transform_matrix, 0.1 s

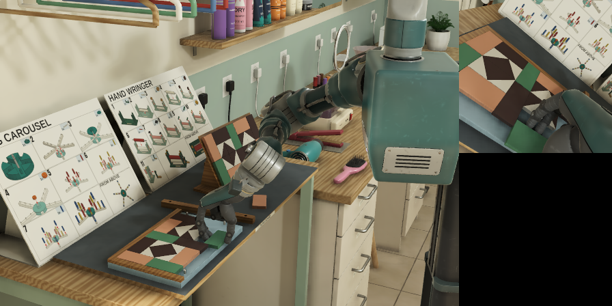R 416 -81 921, 2 0 -100, 94 -34 1, 34, tips 13 18 125, 24 66 126, 6 67 125, -10 43 56, -22 41 51. Base. Camera 245 1249 1609, 10 -93 -34, -99 -11 1
matrix: 0.339 0.940 0.015 0.416 0.941 -0.339 0.000 -0.081 0.005 0.014 -1.000 0.921; gripper: 0.034; thumb: 0.013 0.018 0.125; index: 0.024 0.066 0.126; middle: 0.006 0.067 0.125; ring: -0.010 0.043 0.056; little: -0.022 0.041 0.051
base: 0.000 0.000 0.000

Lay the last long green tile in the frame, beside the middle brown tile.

matrix: 0.339 0.939 0.047 0.414 0.941 -0.339 -0.012 -0.081 0.005 0.048 -0.999 0.921; gripper: 0.036; thumb: 0.014 0.016 0.125; index: 0.024 0.068 0.126; middle: 0.006 0.069 0.125; little: -0.021 0.041 0.052
